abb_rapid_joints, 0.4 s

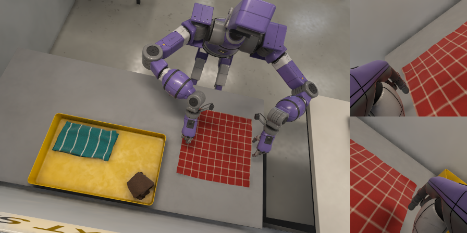R joints 129 40 -93 102 59 -72 67, 613 -114 873, 1 0 -100, 100 2 1, 40, tips 15 9 124, 15 84 125, 6 43 75, -10 40 67. L joints 105 55 -62 105 54 -78 48, 603 238 873, 1 0 -100, -100 -3 -1, 40, tips 15 -9 124, 15 -84 126, 7 -43 74, -10 -41 66. Torso joints 291. Base. Camera 939 -240 1882, -38 4 -93, -20 97 12
T_ROB_R: MoveAbsJ [128.9,40.1,-93.3,102.2,58.6,-71.5,66.7], vmax, fine, tool0;
T_ROB_R: g_MoveTo 39.7;
T_ROB_R: Set_thumb [15.2,9.0,124.3];
T_ROB_R: Set_index [15.2,84.0,125.2];
T_ROB_R: Set_middle [6.2,43.4,74.7];
T_ROB_R: Set_ring [-9.9,40.2,66.5];
T_ROB_L: MoveAbsJ [104.8,54.9,-61.9,105.4,53.7,-78.1,47.9], vmax, fine, tool0;
T_ROB_L: g_MoveTo 39.7;
T_ROB_L: Set_thumb [15.3,-9.2,124.3];
T_ROB_L: Set_index [15.0,-84.4,125.8];
T_ROB_L: Set_middle [6.6,-43.5,74.4];
T_ROB_L: Set_ring [-9.8,-40.5,66.5];
Set_torso [290.5];
Set_base [0.0,0.0,0.0];

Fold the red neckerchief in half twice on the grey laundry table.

T_ROB_R: MoveAbsJ [127.6,39.9,-93.6,101.7,58.0,-70.9,66.8], vmax, fine, tool0;
T_ROB_R: g_MoveTo 39.8;
T_ROB_R: Set_thumb [15.0,8.6,124.3];
T_ROB_R: Set_index [15.2,84.2,125.2];
T_ROB_R: Set_middle [6.2,43.4,74.8];
T_ROB_R: Set_ring [-9.9,39.4,66.0];
T_ROB_L: MoveAbsJ [103.8,54.8,-62.2,105.0,53.3,-77.5,47.8], vmax, fine, tool0;
T_ROB_L: g_MoveTo 39.9;
T_ROB_L: Set_thumb [15.0,-8.7,124.1];
T_ROB_L: Set_index [15.0,-84.6,125.8];
T_ROB_L: Set_ring [-9.8,-40.5,66.6];
Set_base [0.0,-0.2,0.0];
